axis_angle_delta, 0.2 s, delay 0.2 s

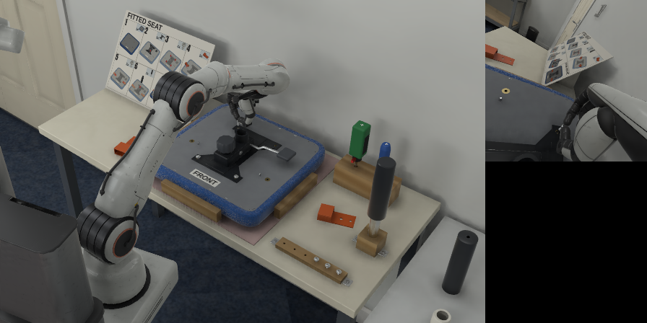R 779 -22 90, 5 6 -100, 60 80 8, 0, tips 25 54 154, 26 77 157, 9 63 91, -15 59 82, -31 58 74. Base. Camera -748 -687 1298, 71 30 -64, 40 -92 0

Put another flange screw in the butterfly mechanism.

position: 0.0 -0.2 -0.1; rotation: 0.51 -0.74 -0.44 0.5; thumb: 0.1 0.3 -0.1; index: 0.1 -0.2 -0.2; middle: 0.0 0.0 0.0; ring: 0.1 0.0 0.0; little: 0.1 0.0 0.0
base: 0.0 0.0 0.0
